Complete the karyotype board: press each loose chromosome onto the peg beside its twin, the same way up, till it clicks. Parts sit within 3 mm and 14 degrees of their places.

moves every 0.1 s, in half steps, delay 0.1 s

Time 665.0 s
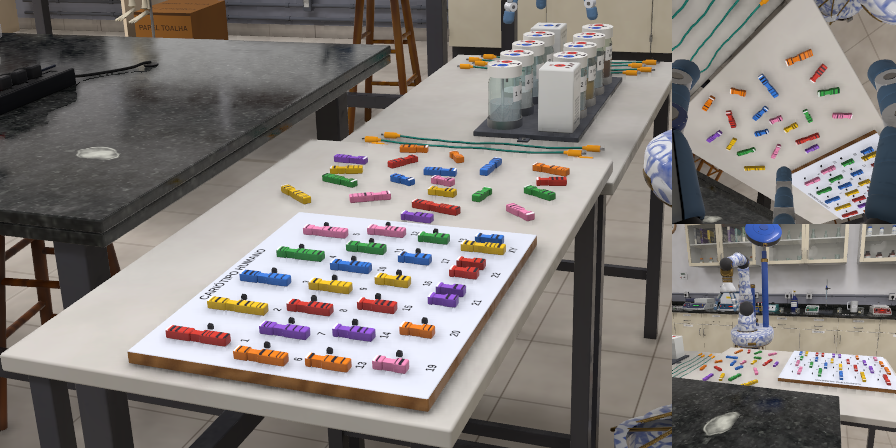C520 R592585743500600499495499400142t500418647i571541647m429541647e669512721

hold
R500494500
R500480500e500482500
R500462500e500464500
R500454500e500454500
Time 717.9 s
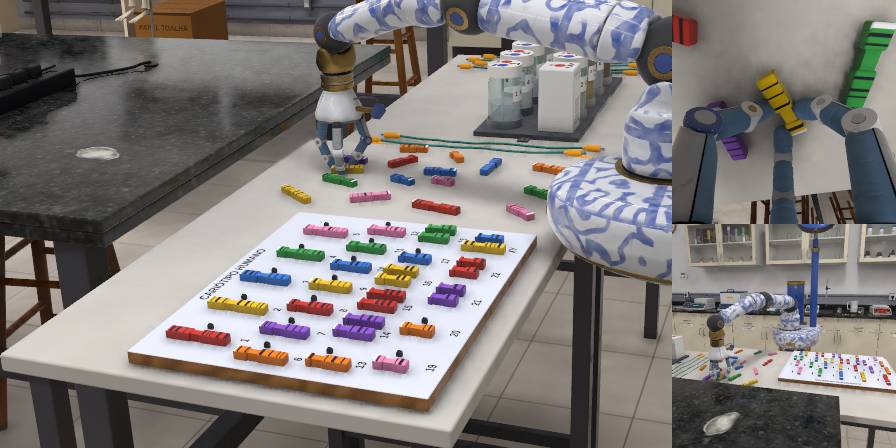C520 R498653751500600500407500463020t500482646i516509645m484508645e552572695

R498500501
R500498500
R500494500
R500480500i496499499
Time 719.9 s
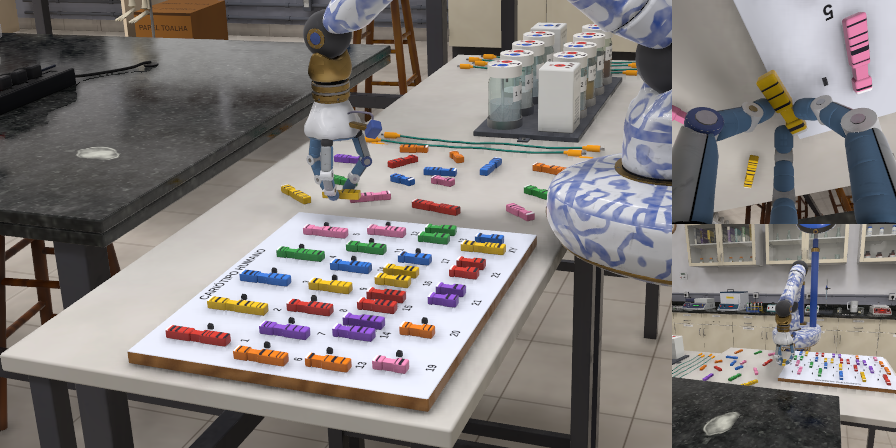C520 R495639674500600501403500476020t500482646i516509646m485509645e554531644

R497500374497506499500
R497500374498506501500
R497500372498506501500
R495500372500506500500e512506432
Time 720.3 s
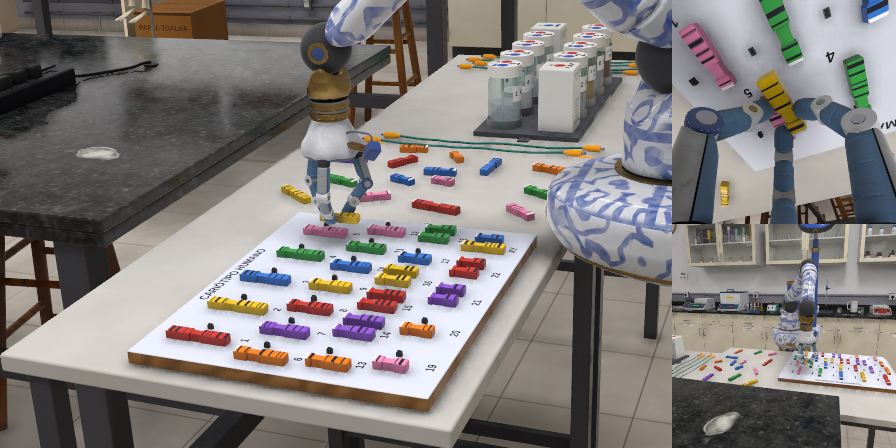C520 R495639647499600500402500481020t500482646i516509646m485509645e557529631

R496502376500508500500i495499498e512510432
R497506391e510514443
R499512409498504501500
R499518437498504501500
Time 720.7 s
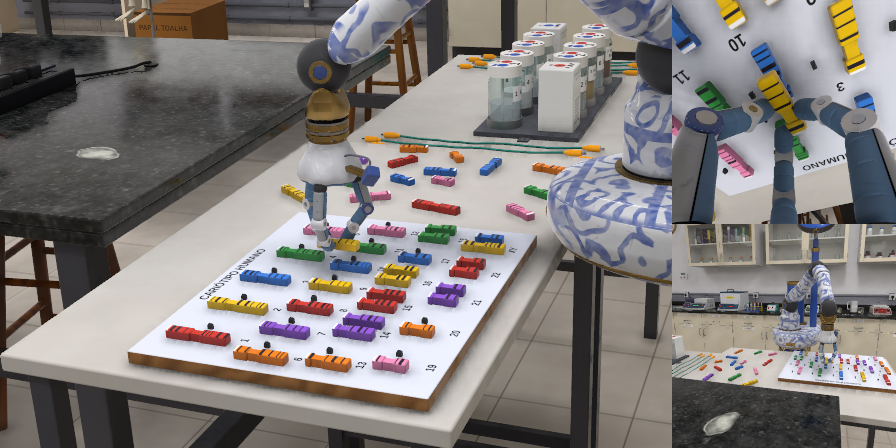C520 R494640623500600501401500485020t500482646i515509646m485509645e560530618

R499518460
R500512481
R500504494
Ri495498498
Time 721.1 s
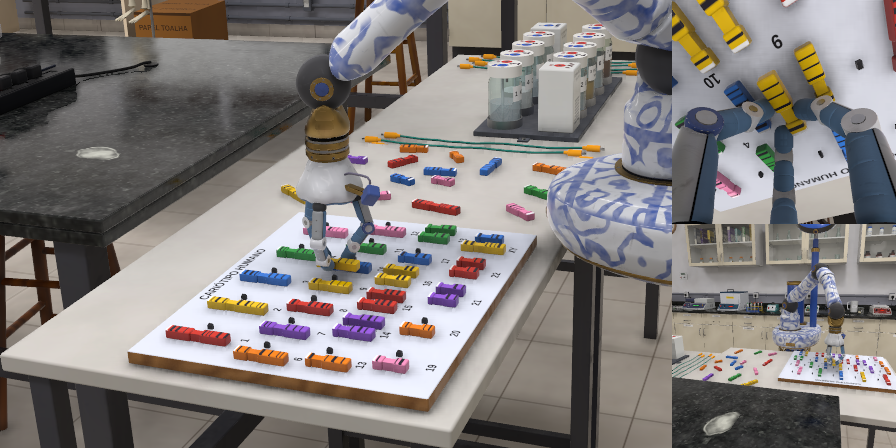C520 R494643615500600500401500487020t500482646i515509646m485509646e560533613

hold
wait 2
R503506501
R503512501500502500500
R503514501
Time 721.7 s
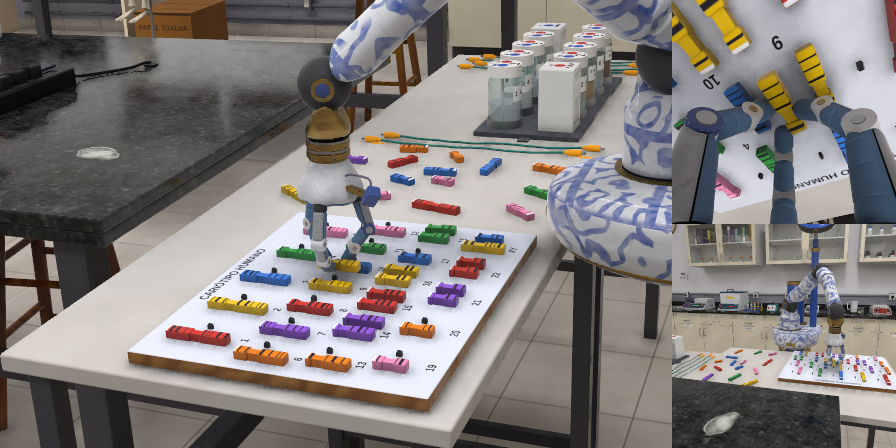C520 R494644616500600500401500487020t500482646i515509646m485509646e559534613

R500510500
R500508500
R500508500m504500499
R503508501
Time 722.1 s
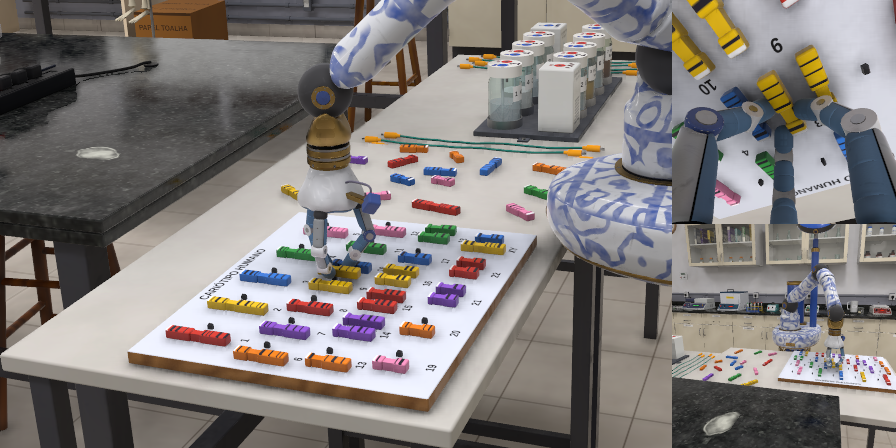C520 R494646616500600500401500488020t500482646i515509646m485509646e558535613

R502508499
R500504500
hold
hold
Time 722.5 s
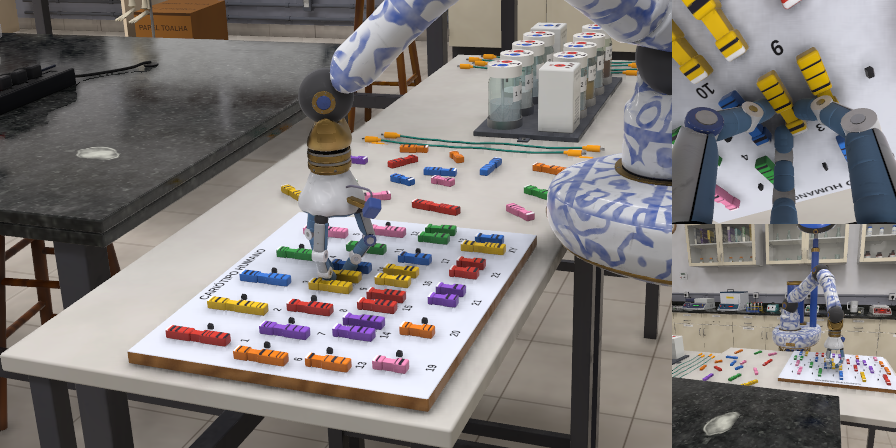C520 R494647616500600500401500488020t500482646i515509646m485509646e558535613

hold
R501500502i498499499m502500499
Rt500501500i499500500m501500500
R501496502t500499500i501501500m499501500
R501492502t500498500i501501500m498501500
R501484502t500497500i502501500m498501500
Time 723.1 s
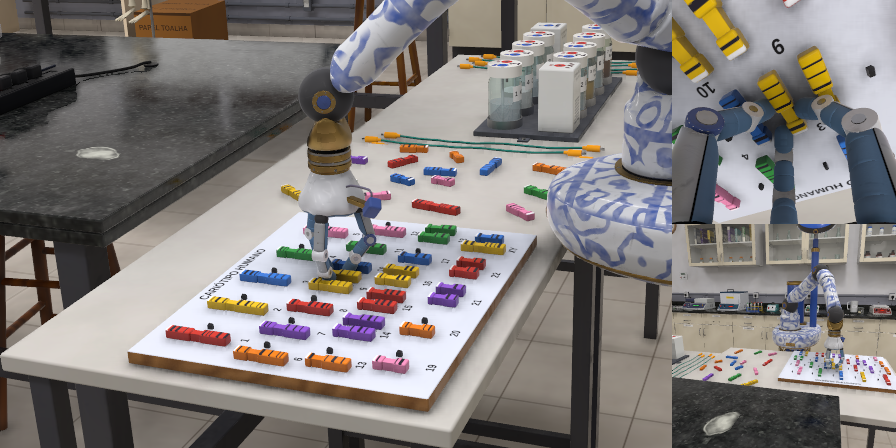C520 R494647616500600500401500488021t500482646i517510646m484509646e558535613

R500478500500498500500t500497500i502501500m498501500
R500478500499486498500
R500482500499474498500t500501501i499499501m501500501
R499490496500466500500t500507501i493496501m507497501
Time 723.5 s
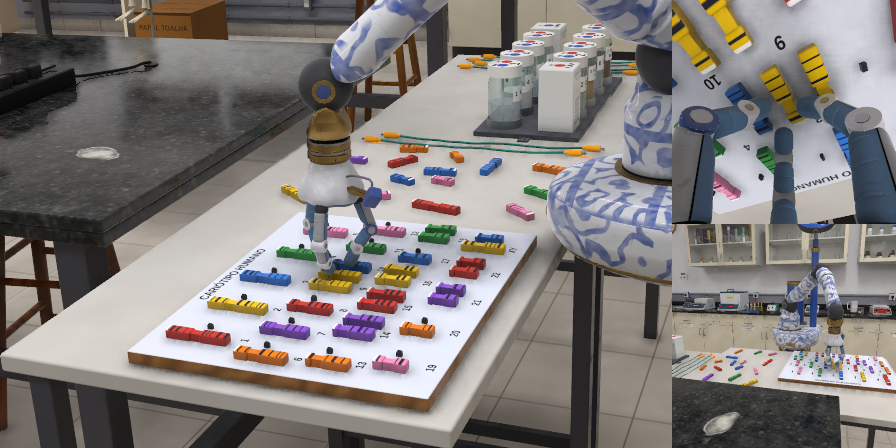C520 R494643616500600500401500484026t500479646i519511646m482510646e559533614

R499498492500464500500t500510501i491495501m509495501
R499502492500466500500t500509496i488493494m511493494
R497504492500466500500t500501500i498499499m502498499
R499506496500466500500t500503499i496498498m504497498
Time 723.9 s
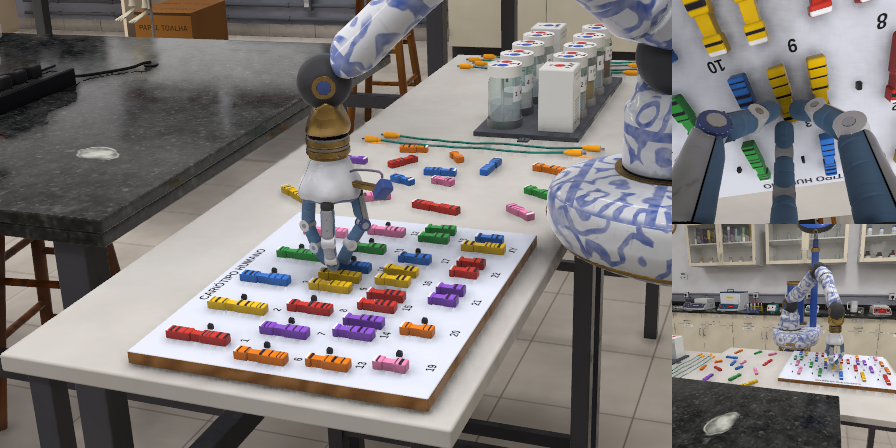C520 R494643615500600500408500460007t500488646i510506646m490506646e559532616

R500508500500468500500t500515493i482490489m518490489
R501512502500480500500t500500501i501501502m499501502
R502516499t500499501i501501501m500501501e495508491
R500520500i500501500e494512489
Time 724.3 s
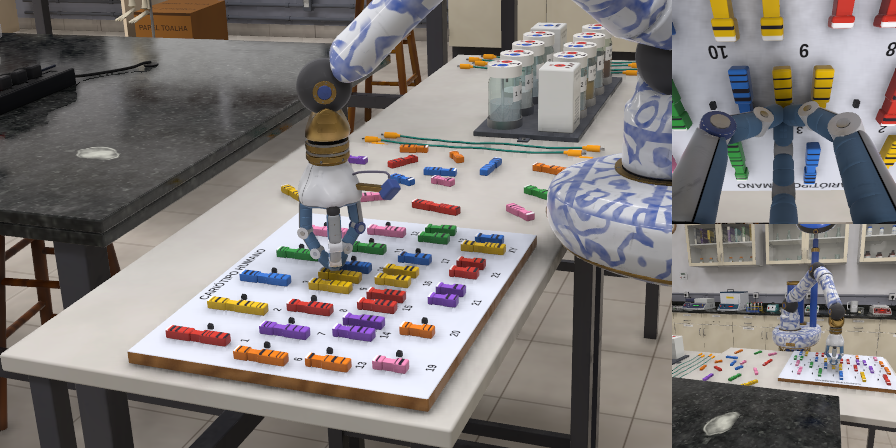C520 R494644614500600500419500442000t500492645i506503644m494503644e558533617

R500526500i500500501m500501500
R500530500t500503499i494496497m506497497
R499532498t500509496i487492492m513492492
Rt500515492i480487485m521487485
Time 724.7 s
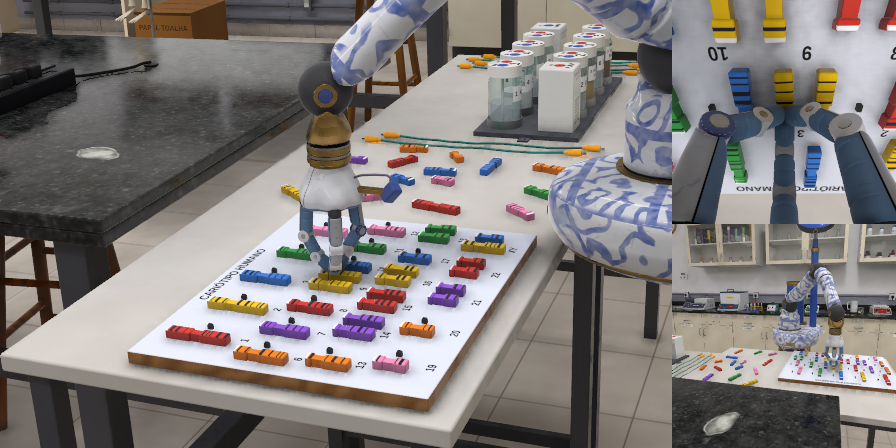C520 R494645615500600500419500441000t500493643i506505644m494504644e558534616

R497528497t500515491i479486483m522487483
R497512497t500510495i486490489m516491489
R497494497t500499501i499498498m503499498
R497472497500500500500t500486504i512506503m489507502
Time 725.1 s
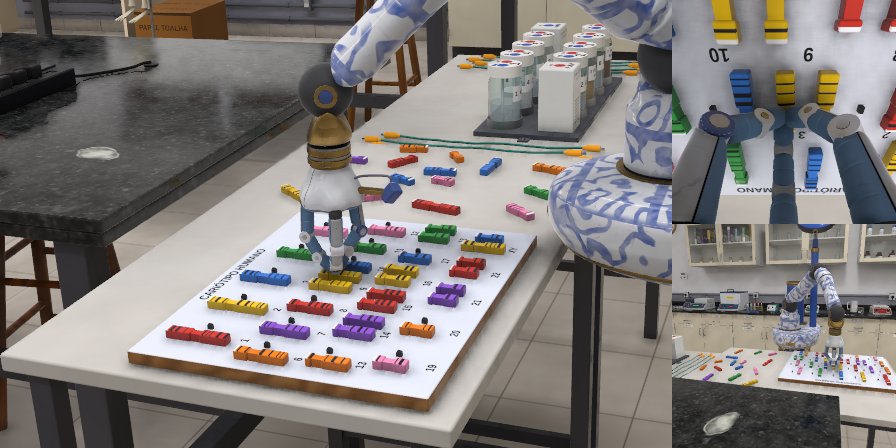C520 R494645615500600500419500441000t500493643i505504644m494503644e558533616

R499456498t500481503i518510503m483511502
R500464500t500482502i517509502m483510502
Ri511506501
hold
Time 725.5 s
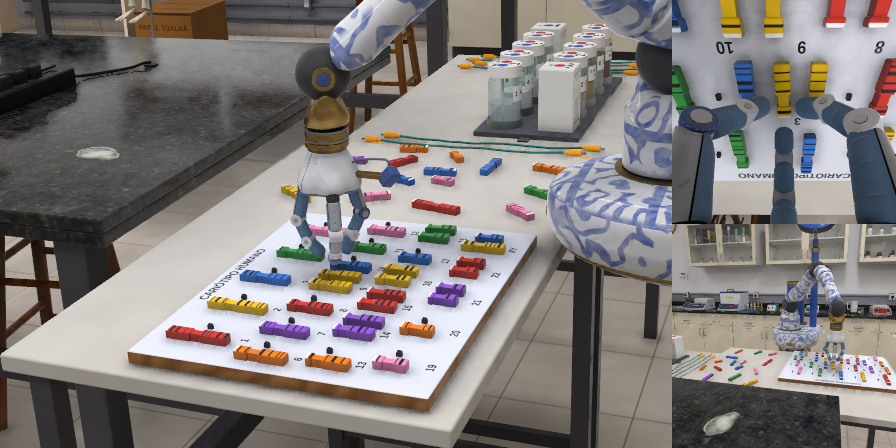C520 R494639614500600500419500441031t500475646i520512646m480511646e560530617

R501500502t500499500
hold
hold
R504500518500510500500
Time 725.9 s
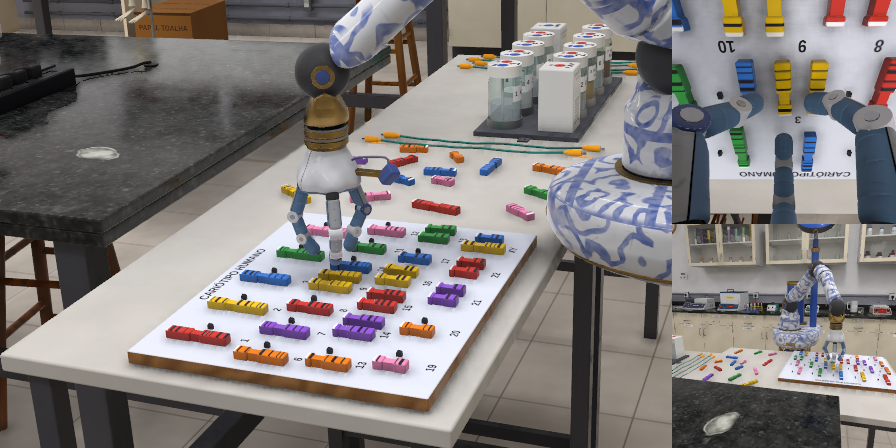C520 R494639614500600500419500441041t500471647i525514647m475514646e560530617

R510500541500522500500
R517498572500538500500
R524498596500550500500
R528500613500558500500
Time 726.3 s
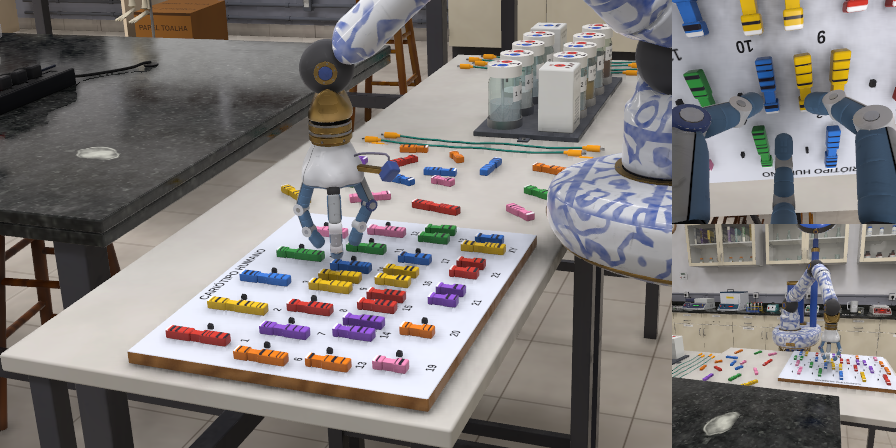C520 R496639625500600500409500459041t500471647i525514647m475514646e561527622

R530500621500562500500e503486531
R532500625502566499500
R531498623502566499500
R529498623500564500500
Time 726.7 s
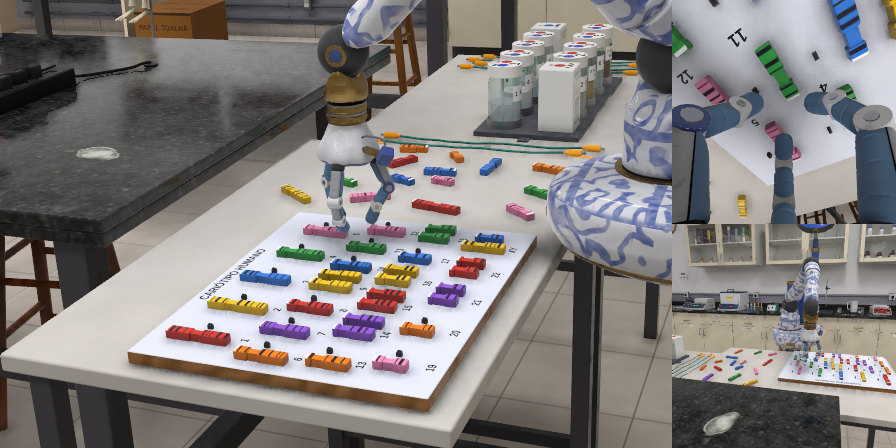C520 R502639647500600500400500497041t500471647i525514647m475514646e561525627

R529500623500564500500
R531500623502564499500
R531500623502566499500
R531500623503566501500e481516541
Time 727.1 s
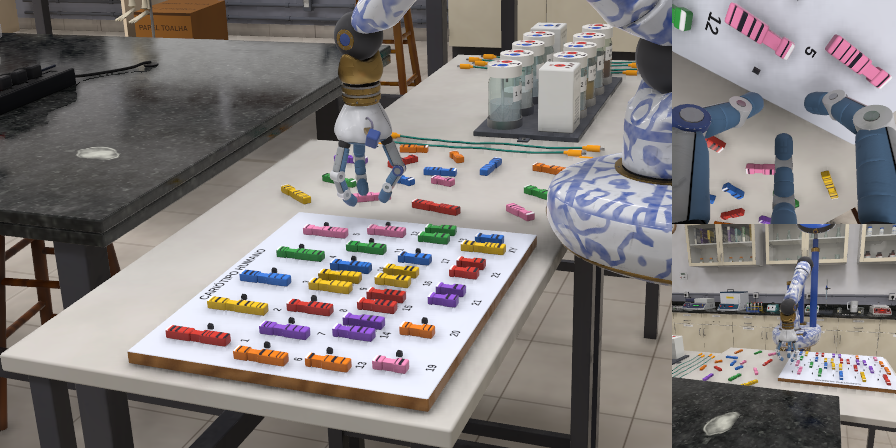C520 R508639672500600499410500543041t500471647i525514647m475514646e559525637

R532500625503564501500e479522543
R531500623500564500500e478524550
R531500623500564500500e478528557
R529500623502564499500e478532559
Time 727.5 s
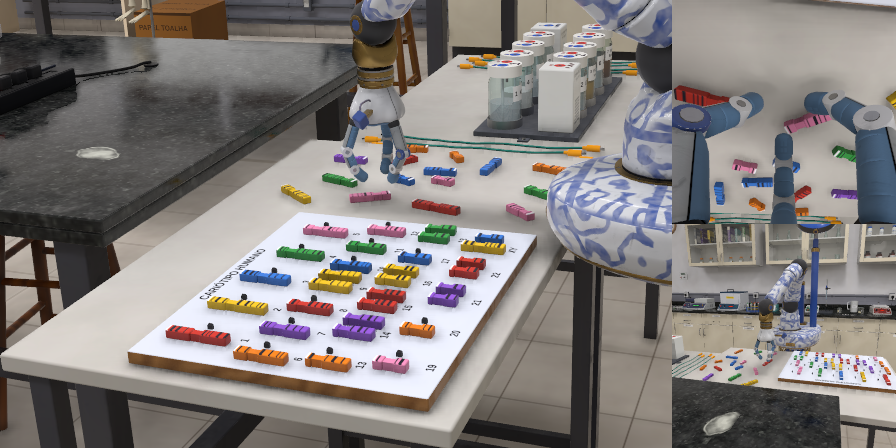C520 R515639701500600499445501583041t500471647i525514647m475514646e554531650

R530500621503564501500e482536562
R530500621503564501500e483540566
R531500623501564502500e487546570
R531502623501564502500
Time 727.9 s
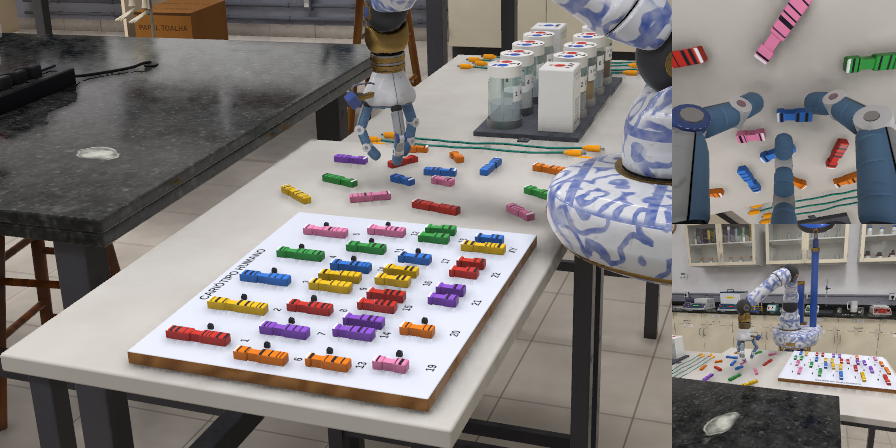C520 R521639727500600500489500599041t500471647i525514647m475514646e550540664

R530504619503564501500
R527510605502556499500
R522516586502546499500
R515522560501532502500
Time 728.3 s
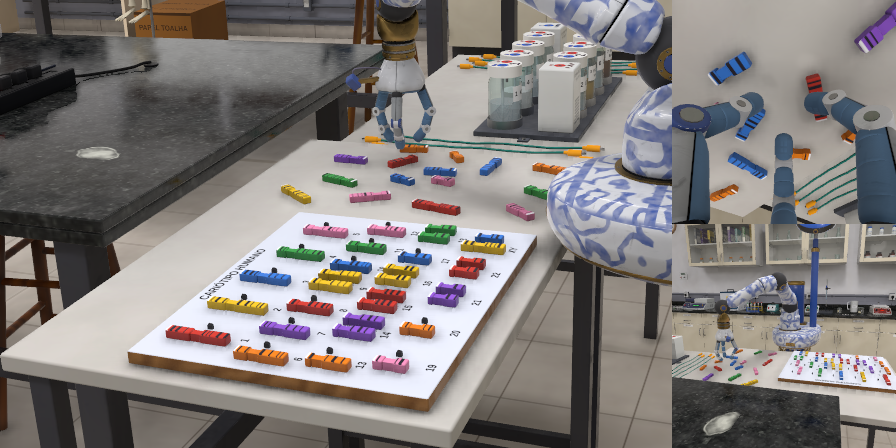C520 R527640749501600499528500596041t500471647i525514647m475514646e550548677

R509524537501520502500
R504518518503510501500
hold
hold
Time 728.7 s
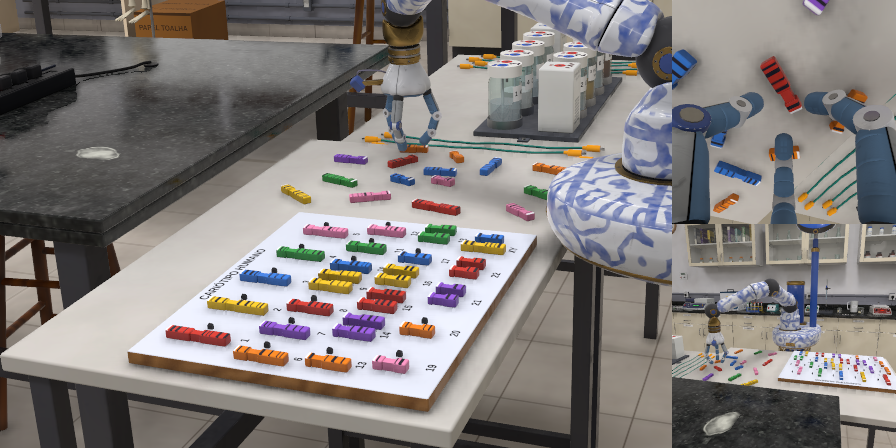C520 R529644758500600500545500590041t500471647i525514647m475514646e551555685

R500498500
hold
hold
R501514497500502500500
R502528495
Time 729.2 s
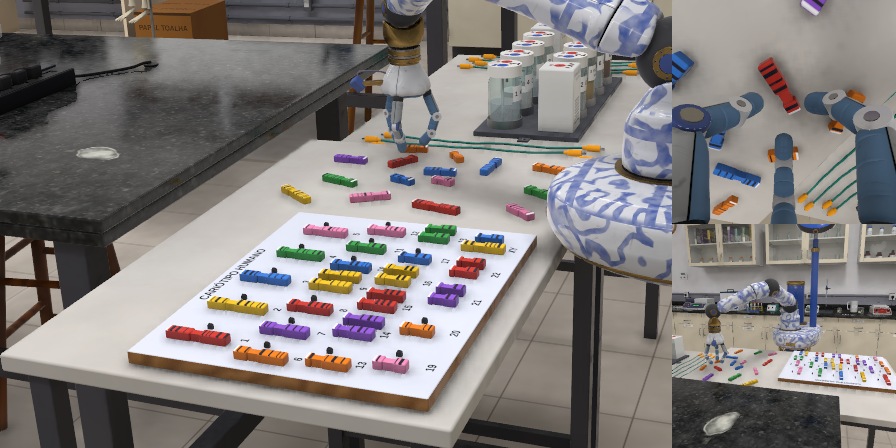C520 R529644758500600500544500590041t500471647i525514647m475514646e551555685

R501536497500502500500
R501534497t500503500i498499500m502499500
R500526500t500508500i493496500m507496500
R500516500t500511500i490494500m510494500
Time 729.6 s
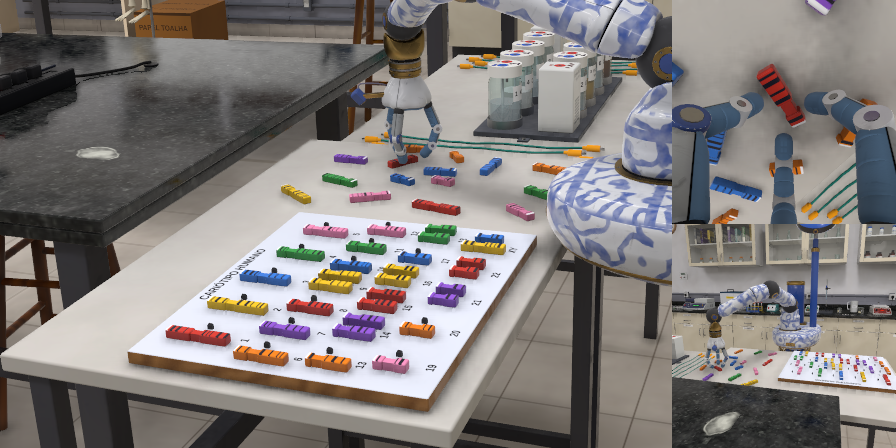C520 R529651757500600500546500589040t500472647i525514647m476514646e550558685

Rt500503499i496498499m504498499
R502504499t500504499i494497498m505497498
Rt500504499i495497498m505498498
Rm504498499
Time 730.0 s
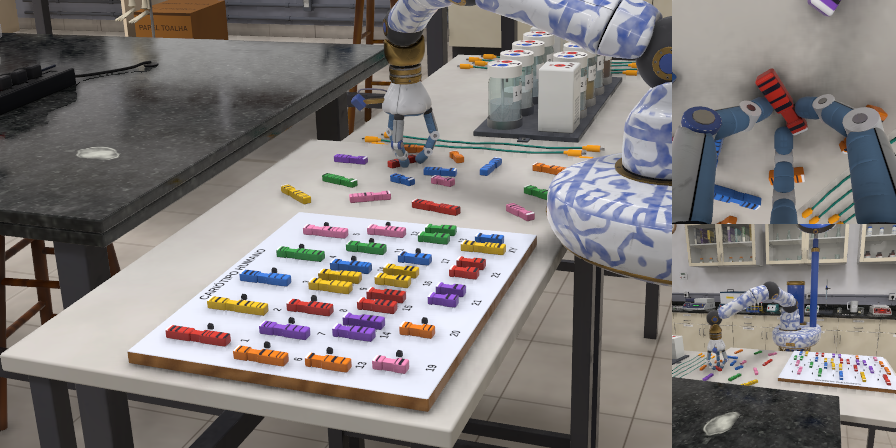C520 R529653757500600500546500589023t500480646i517510646m483509646e550559685

hold
hold
R501482502i496498498m503499499
R499462498
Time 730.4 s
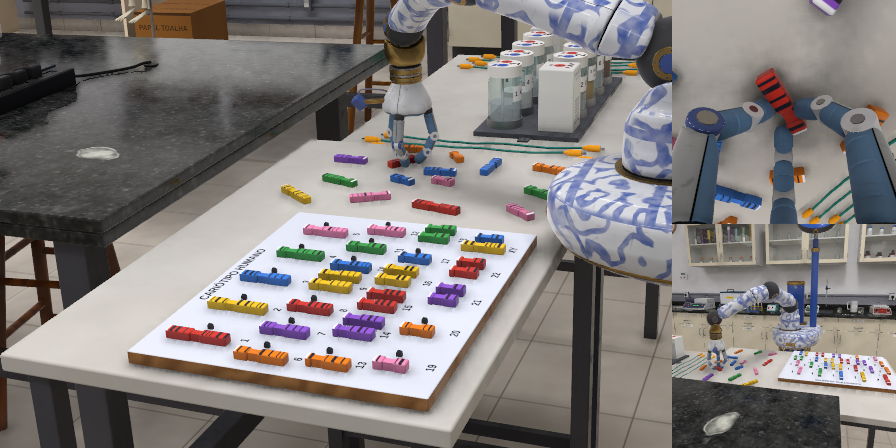C520 R529653757500600500546500589019t500483646i516509646m485508645e550558685

R495446480500492500500i495498498e498468475
R490442459500484500500t500502499
R480452431500472500500
R475466405499462498500
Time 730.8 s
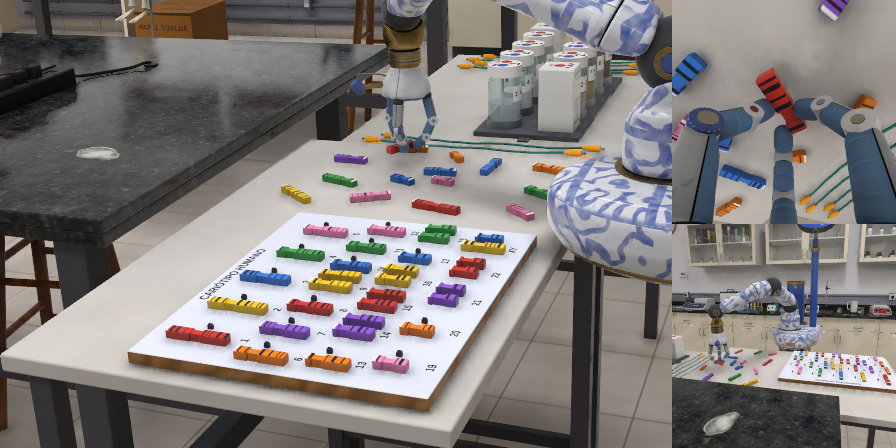C520 R528642752499600500539500592019t500483646i515509646m485508645e550549677

R470482387499456498500
R467494378499454498500e499454413
R466498376499452498500m504500499e504460416
R466498376499452498500e508464421
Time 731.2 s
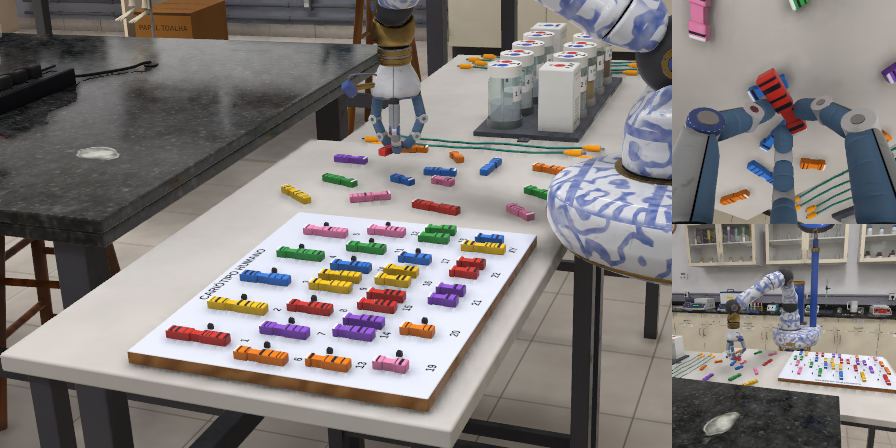C520 R521639728500600501507499600019t500483646i515509646m485508645e550538659

R466500376497452499500e514466427
R466500376497452499500e516470431
R466500376497450499500e519474434
R466500376500452500500
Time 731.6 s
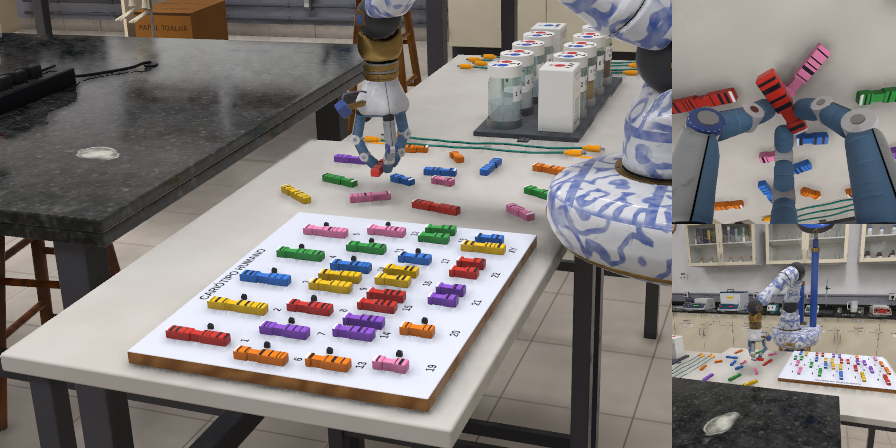C520 R515639705500600501476499597019t500483646i515509646m485508645e552533647

R466500376500452500500
R466498376497452499500
R466500376497452499500
R466500376500452500500
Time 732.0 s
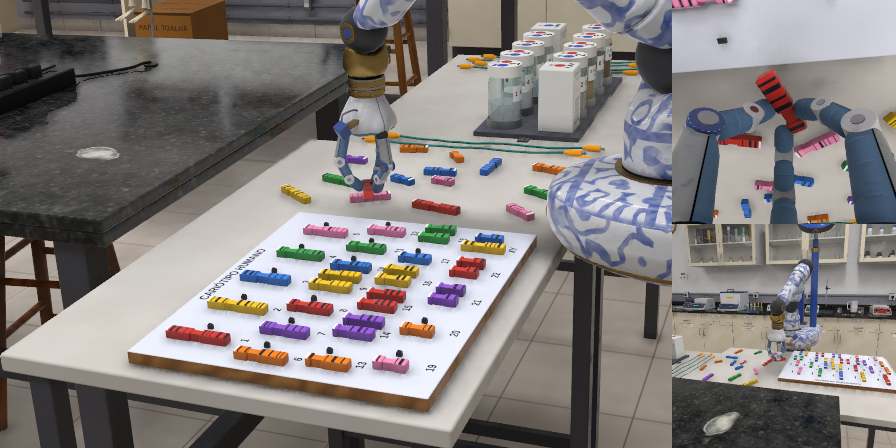C520 R508639676500600500440500580019t500483646i515509646m485508645e558528632

R466500376500452500500e513500447
R466500376497452499500e509504448
R468500375497452499500
R466500376498452501500
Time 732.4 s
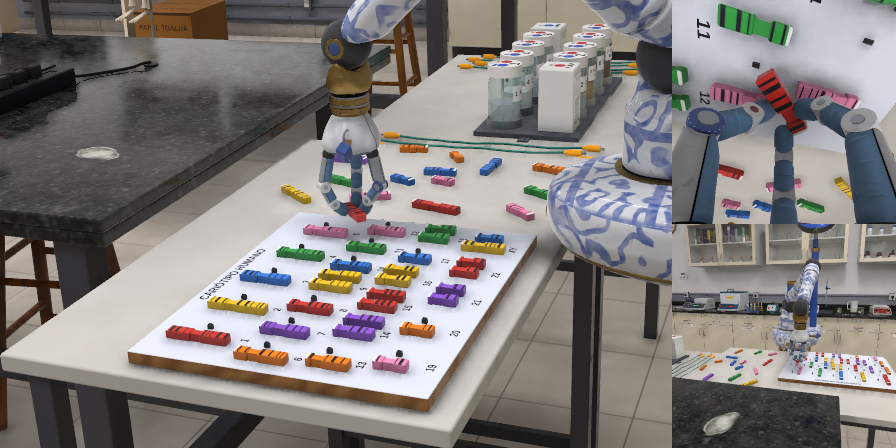C520 R501639650500600500416500554019t500483646i515509646m485508645e560528621

R468500375498452501500
R468500375500452500500
R466500376500452500500m504500499
R467502378498452501500e496532459
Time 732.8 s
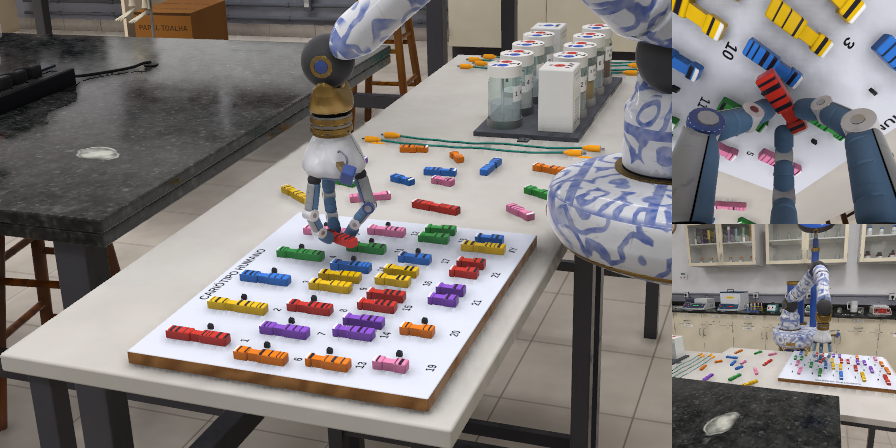C520 R494639623500600501402500522019t500483646i515509646m485508646e560532613

R472508393498458501500
R479512412498466501500
R484516438498476501500
R488518462498484501500
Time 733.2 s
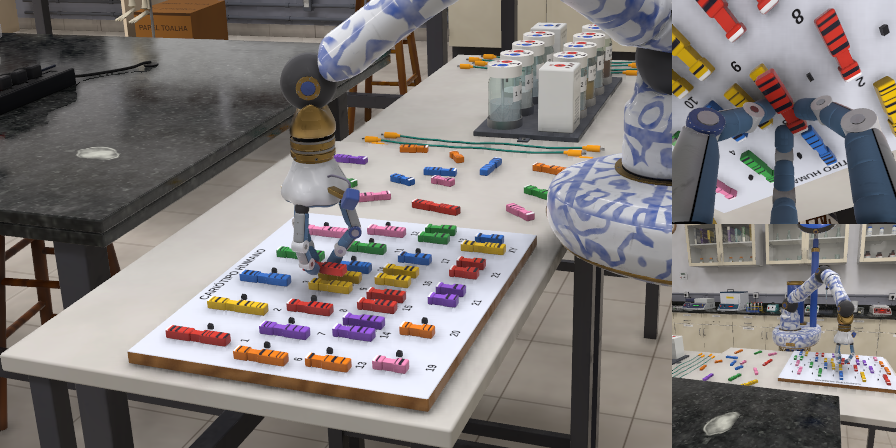C520 R488641603500600500400500494019t500483646i516509646m485509646e558539606

R493512481
R498504494
hold
hold
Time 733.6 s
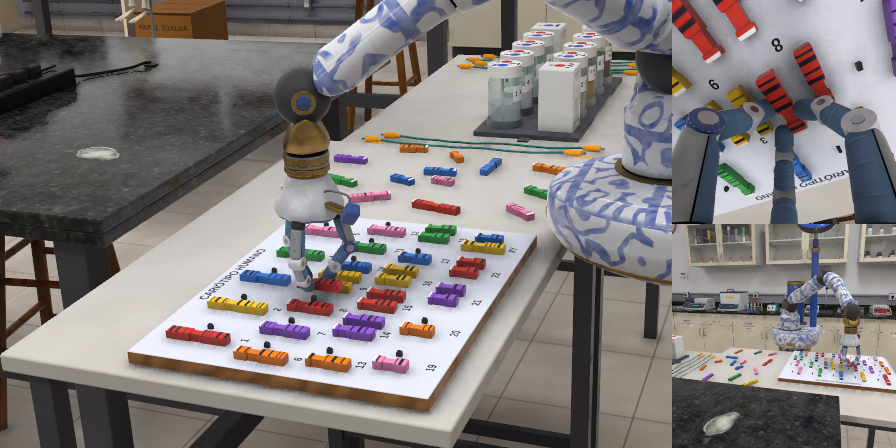C520 R487643599500600500401500489019t500483646i516509646m485509646e558541606

R501506502
R501512504t500501500
R501512502
R500510500
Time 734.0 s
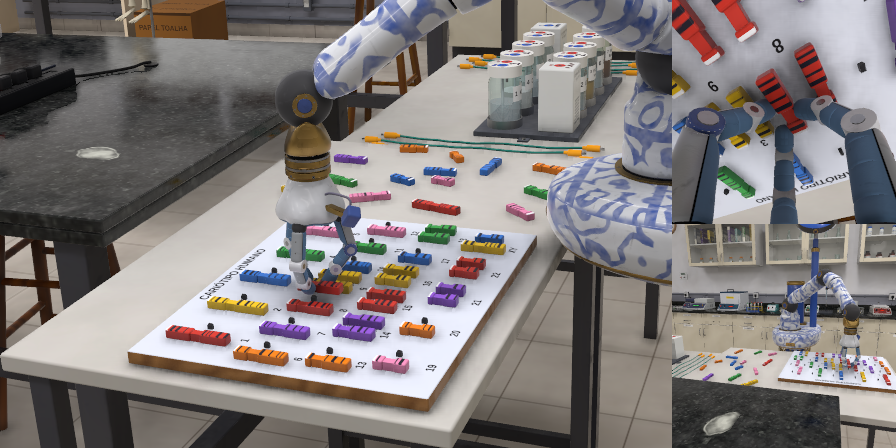C520 R487644599500600500401500489019t500483646i516509646m485509646e557541606

R500508500t500502499i496498499m502498499
R501508502
R501508502
R500506500i496497498m504499499
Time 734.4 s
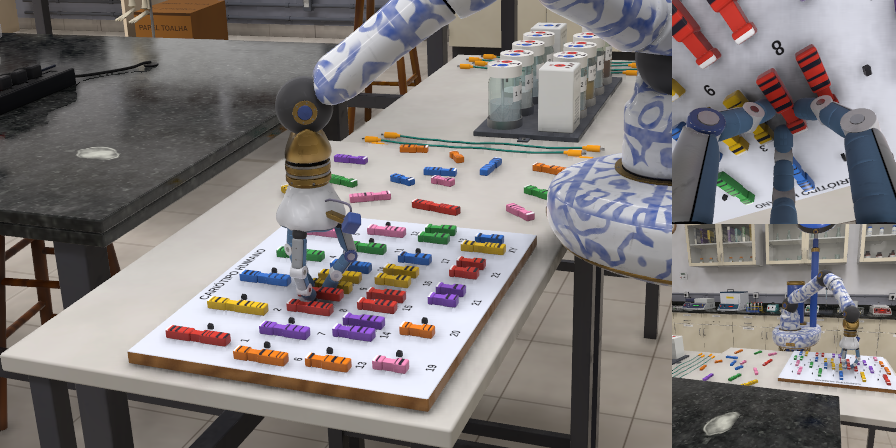C520 R487646599500600500401500489018t500483646i515509646m485508646e556543606

R500504500m504500499
Rm503501499
hold
hold
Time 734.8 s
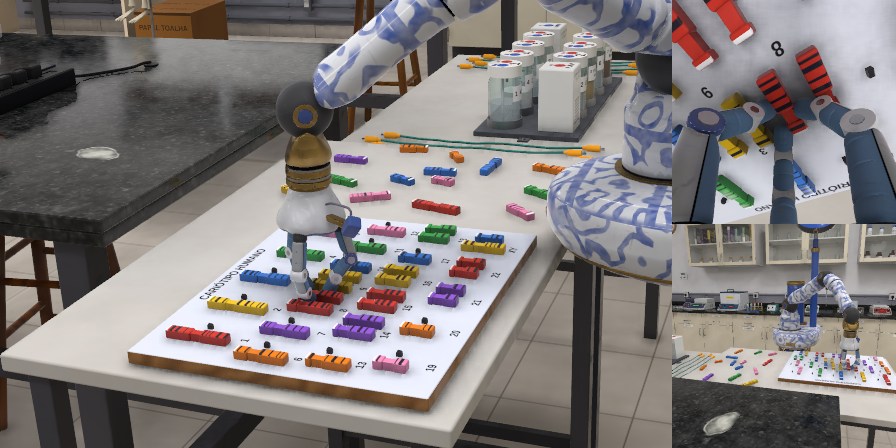C520 R487647599500600500401500489018t500483646i516509646m486508646e556543606

R501498502t500501500i498499499m501500500
Rt500499500i499500500m500499500
R501496502i501500500m499500500
R501494502t500498500i501501500m499501500
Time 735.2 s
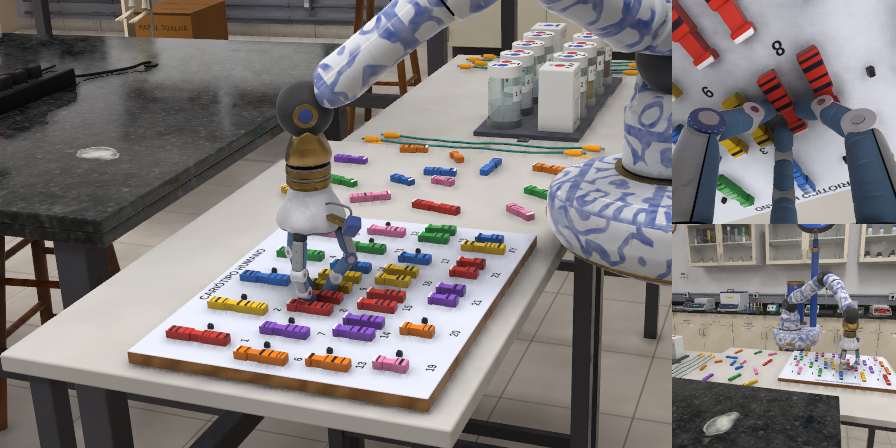C520 R487647599500600500401500489019t500483646i516510646m485508646e556543606

R501484502t500497500i502501500m498502500
R500478500500498500500t500497500i502501500m497502500
R500478500500486500500t500497500i503501500m496502500
R499484498502472499500t500501501i498498500m501500501
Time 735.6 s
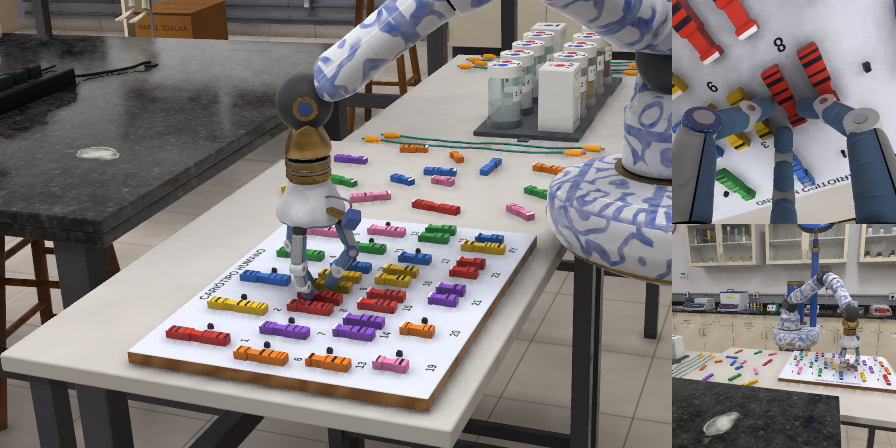C520 R487644599500600500401500487025t500479646i518511647m483509646e557541607

R499490496502466499500t500508501i492495500m507496501
R497496492500464500500m507497501
R497502492500464500500t500509496i487493494m512494494
R498504494500464500500t500502500i498499500m502499500
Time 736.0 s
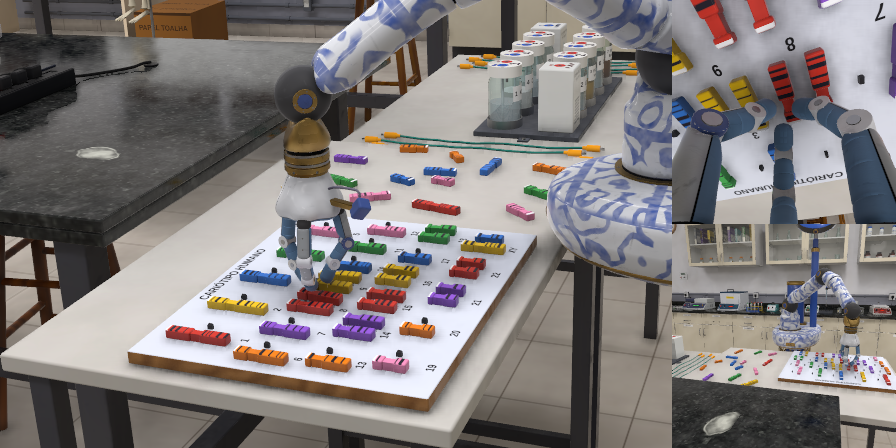C520 R487642599500600500406500467014t500485647i513507647m487507647e557540608

R499508496499466498500t500504498i495497497m505497497
R499508498499468498500t500516492i482489487m519489487
R500512500500478500500t500500501i501501501m499500501
R501514502t500501500i497499499m503498499
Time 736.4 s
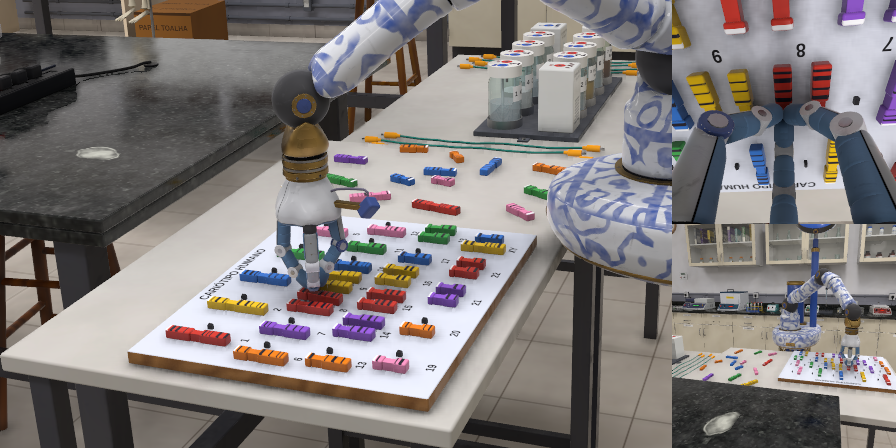C520 R487644598500600500417500444000t500492644i506503643m494503643e556541609

R502518499t500498502i503503503m497502503e497510491
R500524500t500501500i499499500m501499500
R500530500t500507497i490494494m510494494
R500532500t500514492i482489487m518489486
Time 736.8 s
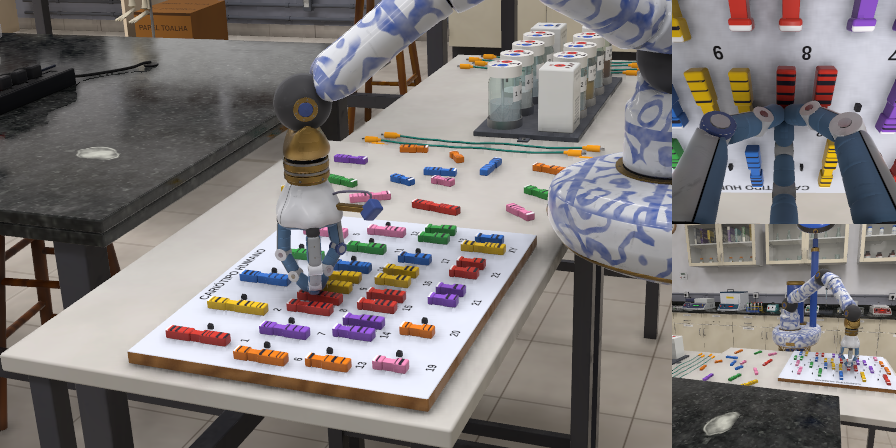C520 R487645598500600500419500441000t500492644i507504644m493504645e555541609

R499532498t500514492i481489486m519489485
R497528499t500514492i481489486m520489485
R497512497t500509496i487492491m514492490
R497494497t500498501i499499499m501499498
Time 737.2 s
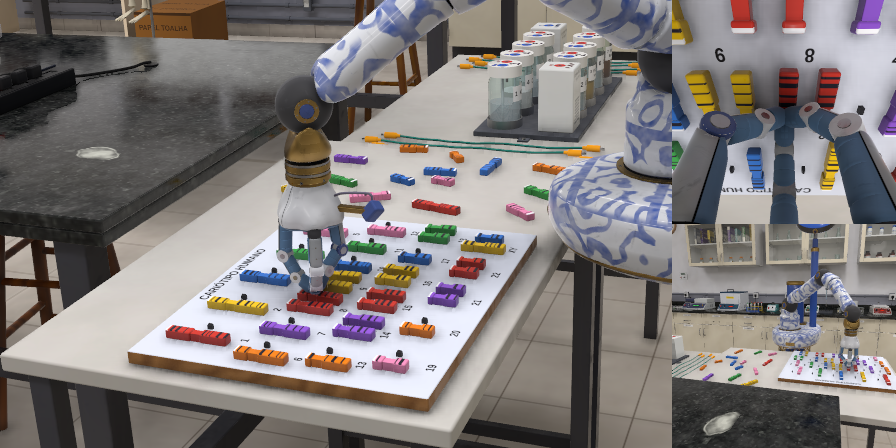C520 R487645598500600500419500441000t500494642i505504643m495504644e555542609

R497472497t500485504i512506504m488507503
R500456500t500480503i518510503m482510503
R501464502t500482502i517509503m484510503
Ri510506501m490506501
